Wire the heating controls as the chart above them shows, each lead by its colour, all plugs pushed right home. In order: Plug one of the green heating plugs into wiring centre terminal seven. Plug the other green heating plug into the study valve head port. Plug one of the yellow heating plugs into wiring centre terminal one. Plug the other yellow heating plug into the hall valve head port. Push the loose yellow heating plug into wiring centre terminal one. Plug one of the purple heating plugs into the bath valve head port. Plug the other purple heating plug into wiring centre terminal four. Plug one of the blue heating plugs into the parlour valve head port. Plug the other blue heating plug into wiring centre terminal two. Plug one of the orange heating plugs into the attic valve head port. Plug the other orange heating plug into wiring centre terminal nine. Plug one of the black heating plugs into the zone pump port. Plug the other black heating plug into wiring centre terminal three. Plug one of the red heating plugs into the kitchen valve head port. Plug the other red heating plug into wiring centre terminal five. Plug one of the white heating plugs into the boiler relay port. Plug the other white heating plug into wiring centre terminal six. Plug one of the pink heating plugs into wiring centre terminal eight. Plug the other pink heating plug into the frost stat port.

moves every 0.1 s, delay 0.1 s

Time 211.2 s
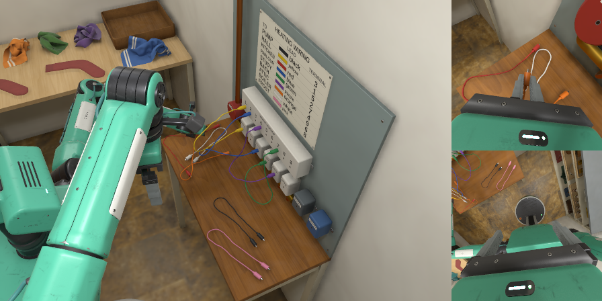C548 R466647362499600500516500401110e444623276 L469802553525578558592500461014e375718511

L490453485500511500500e473471494
L489452484500511500500e470470491
L489452484500511500500e473472490
L489458485500510500500
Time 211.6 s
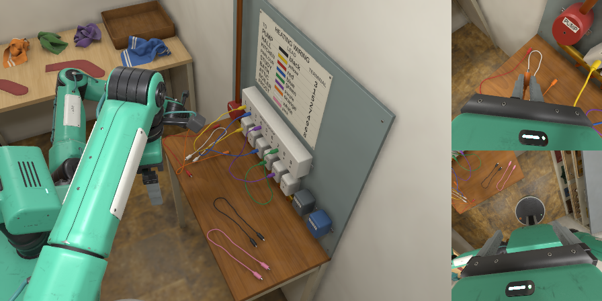C548 R466647362499600500516500401110e445623276 L464783547533578554585500447013e363704508

L492465489500508500500
L495480493
hold
hold
